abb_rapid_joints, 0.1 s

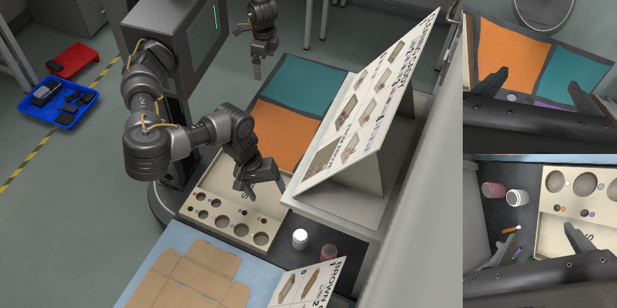R joints 121 57 -126 130 -67 -16 54, 481 -382 137, 38 -6 -92, -90 -25 -35, 85. L joints 118 4 -89 134 -72 22 -136, 315 40 214, 0 0 -100, 0 100 0, 110. Torso joints 687. Base. Camera 735 -1026 1253, -29 53 -80, 92 39 -8
T_ROB_R: MoveAbsJ [120.9,57.2,-126.2,129.7,-67.2,-15.5,53.7], vmax, fine, tool0;
T_ROB_R: g_MoveTo 84.8;
T_ROB_L: MoveAbsJ [118.1,4.4,-89.3,134.2,-71.6,21.7,-136.4], vmax, fine, tool0;
T_ROB_L: g_MoveTo 110.0;
Set_torso [687.0];
Set_base [0.0,0.0,0.0];

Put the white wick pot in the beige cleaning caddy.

T_ROB_R: MoveAbsJ [119.5,57.5,-125.6,128.7,-67.2,-17.8,43.7], vmax, fine, tool0;
T_ROB_L: MoveAbsJ [118.2,4.4,-89.3,134.1,-71.6,21.8,-136.4], vmax, fine, tool0;
